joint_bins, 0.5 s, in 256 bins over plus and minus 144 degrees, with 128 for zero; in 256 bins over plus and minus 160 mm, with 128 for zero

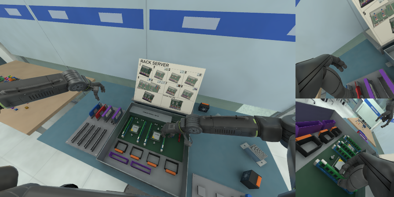R joints 79 50 -115 118 66 -28 0, 388 -85 61, 0 0 -100, 25 97 0, 10, tips 12 27 105, 20 50 105, 4 50 105, -8 29 55, -17 33 47. L joints 108 70 -118 108 64 -50 50, 545 331 216, 0 0 -100, -100 -1 0, 58, tips 13 -4 105, 20 -75 105, 6 -74 105, -8 -34 56, -18 -33 50. Torso joints 772. Base. Camera 134 7 637, 69 6 -72, 8 -100 0

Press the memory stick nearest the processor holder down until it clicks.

128 128 128 128 127 127 129 37 129 128 128 128 128 128 128 128 128 127 130 128 127 128 129 128 128 128 128 128 128 128 183 128 128 128 128 128 128 128 128 128 128 128 128 128 128 128 128 128 128 128
